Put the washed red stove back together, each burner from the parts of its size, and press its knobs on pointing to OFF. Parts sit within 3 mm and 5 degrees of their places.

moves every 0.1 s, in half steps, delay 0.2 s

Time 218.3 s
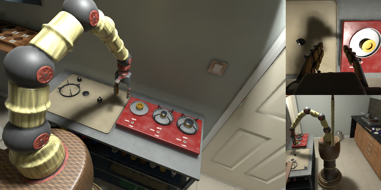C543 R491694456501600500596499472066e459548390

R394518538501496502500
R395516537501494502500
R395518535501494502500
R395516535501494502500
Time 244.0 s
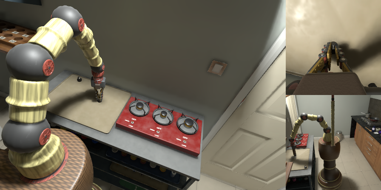C543 R453719467500600500400500493011e442563407

hold
R503496496
hold
hold
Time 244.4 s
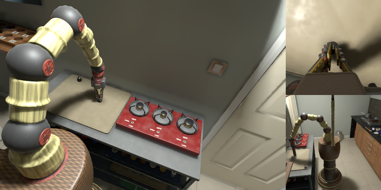C543 R453719467500600500400500493010e442563407

R503478496
R507460492500498500500
R526444476500490500500
R546444454500478500500
R559452448500458500500
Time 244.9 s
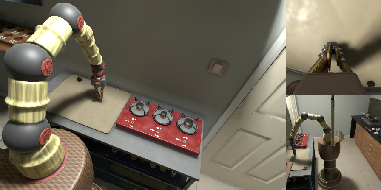C543 R454715466500600500400500491010e442561405

R559466448499442498500
R554478452499432498500
R548482458499428498500
R544484458499428498500
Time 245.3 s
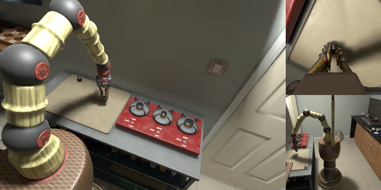C543 R465706456500600501408500461010e446553396

R544484458499428498500
R545484457499428498500
R546484459499428498500
R545486457499428498500
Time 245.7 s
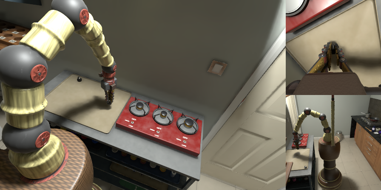C543 R474704448500600501439500421010e451549391

R546486459499428498500
R546486459499428498500
R544488458499428498500
R545488460499430498500
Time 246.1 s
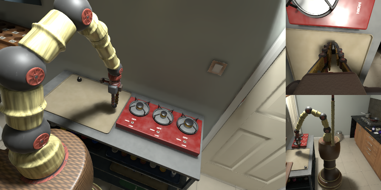C543 R483701440500600501485501401010e455546385

R545486460499430498500
R544486458499428498500
R544488458499428498500
R544488458499428498500
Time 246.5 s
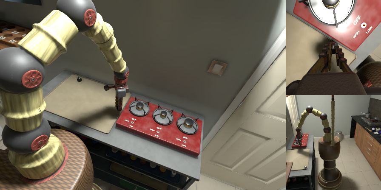C543 R493699432499600501534501406010e460544380

R545488457499428498500
R549488455499428498500
R552488452498430496500
R558492446499442498500
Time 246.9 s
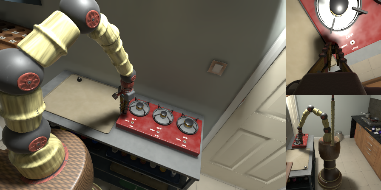C543 R501697424499600501572501430010e464543375

R560496445499458498500
R544508458499478498500
R522514478
R504512491499498498500
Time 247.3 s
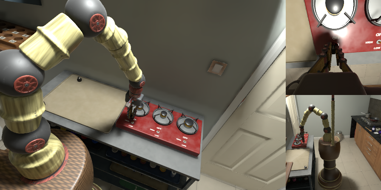C543 R514696413499600501594501467010e469542369

R499502498
hold
hold
hold
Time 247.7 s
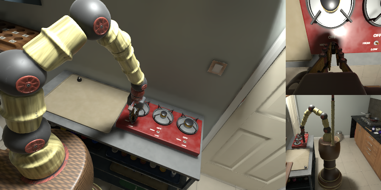C543 R516699411500600500595500468010e472544369

hold
R496498500
hold
hold
hold
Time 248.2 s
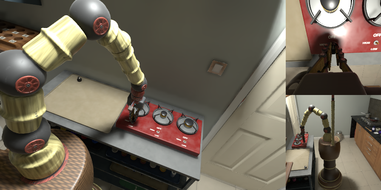C543 R516699411500600500595500468010e472544369

R497496499
R497500499
R496506500
R496508500
R497508499
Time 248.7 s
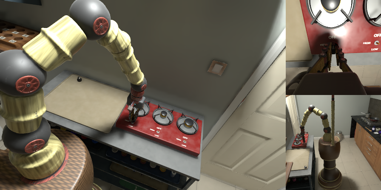C543 R515699411500600500595500468010e472544369

R499508498
R496510497
R496510497
R497510499
